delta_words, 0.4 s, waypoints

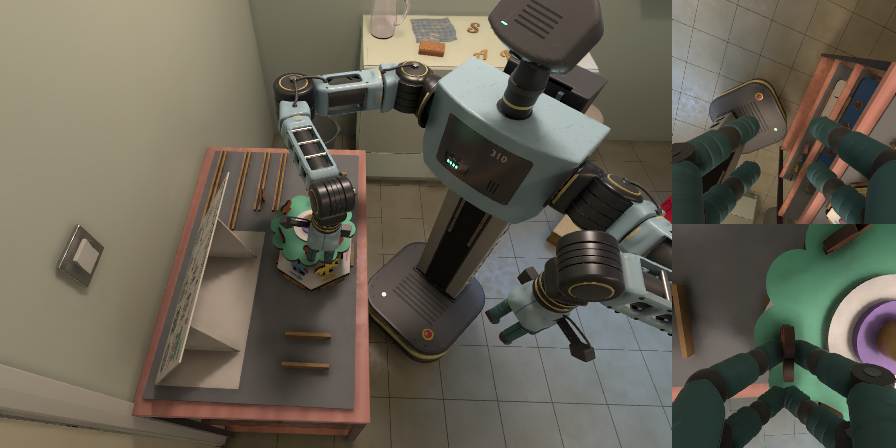R -40 755 408, -14 99 4, 6 -4 100, 0, tips 19 -5 131, 19 10 131, -19 5 130, -19 -5 130. L 303 630 200, 0 100 0, -94 0 -33, 33, tips 19 25 131, 19 -25 131, -19 -25 131, -19 25 131. Base. Camera 936, 0 84 54, 100 0 0

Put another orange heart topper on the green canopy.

R left 6 down 6 tipnear 1 tipright 8 open 1t500524485i500463474m500468476r500532476 L left 1 up 1 away 1 tipaway 0 open 1t500500500i500500500m500500500r500500500 B500500500
